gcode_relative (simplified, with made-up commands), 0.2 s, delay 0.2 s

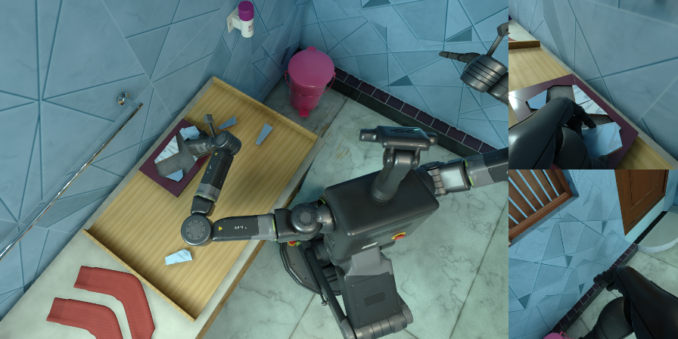R 384 -377 367, 80 -5 -59, -28 -92 -29, 96, tips 15 -12 123, 21 106 124, 4 106 125, -13 107 122, -28 104 102. L 539 493 80, 73 7 -68, 18 -98 10, 29, tips 15 -14 124, 15 -73 125, 7 -44 64, -10 -41 58, -22 -41 52. Base. Camera -20 391 1103, 33 -8 -94, -30 -95 -3

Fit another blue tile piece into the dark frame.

T1 G91 G1 X-0.4 Y0.1 Z0.2
T2 G91 G1 X-22.1 Y16.5 Z-7.2 A-1.0 B1.6 C-2.4 S14.1
